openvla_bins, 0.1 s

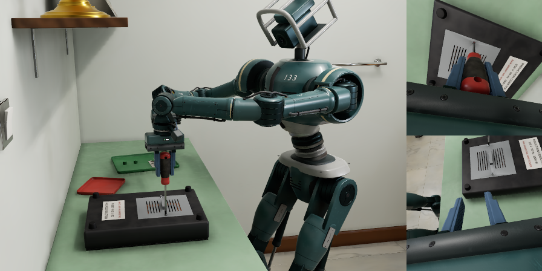R -122 6 1706, 21 80 -56, -96 6 -27, 36. L -116 110 1398, -1 97 25, -96 6 -28, 31. Base. Camera 659, -1 -97 -25

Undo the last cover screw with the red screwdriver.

128 128 128 128 128 128 83 128 127 128 128 93 119 1 128 128 128
